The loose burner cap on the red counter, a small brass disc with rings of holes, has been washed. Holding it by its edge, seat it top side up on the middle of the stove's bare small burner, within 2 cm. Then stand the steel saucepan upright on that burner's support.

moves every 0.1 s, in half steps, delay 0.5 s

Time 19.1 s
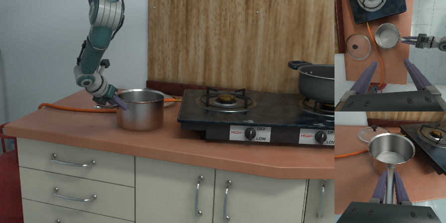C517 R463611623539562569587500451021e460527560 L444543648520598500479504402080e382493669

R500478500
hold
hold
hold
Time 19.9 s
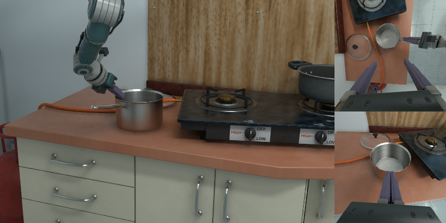C517 R463601623540560570587500451000e460523551 L445543648520598500479504402080e382493669

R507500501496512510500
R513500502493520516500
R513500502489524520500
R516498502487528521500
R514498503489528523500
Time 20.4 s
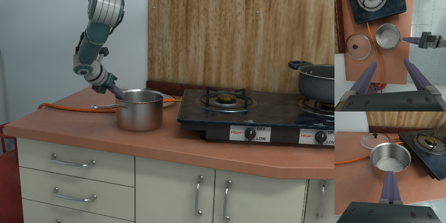C517 R463601623540560570587500450000e460523551 L445543648520598500479504402080e382493669

R514498503489528523500
R513498502489528523500
R513498502489528523500
R513500502489528523500
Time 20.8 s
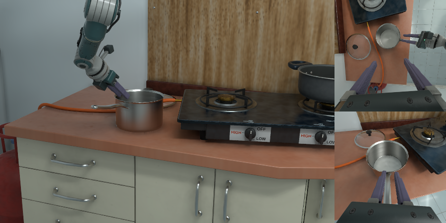C517 R465601624542567561580506440028e458522550 L445543648520598500479504402080e382493669

R513498502487528524500
R511498503487528524500
R511498503489528523500
R511498503489528523500
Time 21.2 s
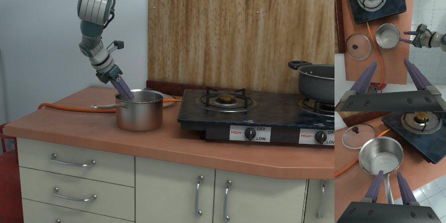C517 R468600624541578547565512425040e454522551 L445543648520598500479504402080e382493669

R511498503487528521500
R511498503487528521500
R508498503489528523500
R507500501489528523500
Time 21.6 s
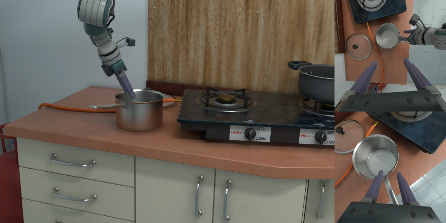C517 R471600625533589530544514411040e453524556 L445543648520598500479504402080e382493669

R507502501489528523500
R507510501487526521500e501510541
R510532504491518514500
R511554506496510507500
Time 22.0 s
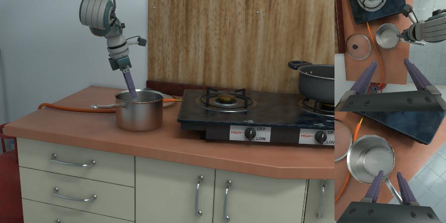C517 R473600625525595518526512404040e454526561 L444543648520598500479504402080e382493669

R513570504
R510576504
R508580503
R506574503
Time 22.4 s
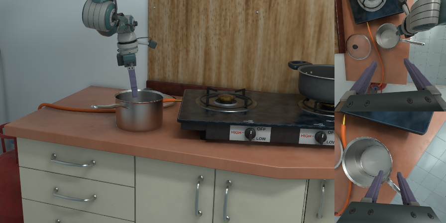C517 R475600625512599507505506400040e454529569 L445543648520598500479504402080e382493669

R506556503
R504534501
R503516500
hold
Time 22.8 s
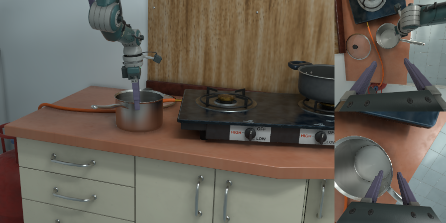C517 R477614626509600504501504400040e458530575 L445543648520598500479504402080e382493669

hold
R499500499500500500460
hold
hold
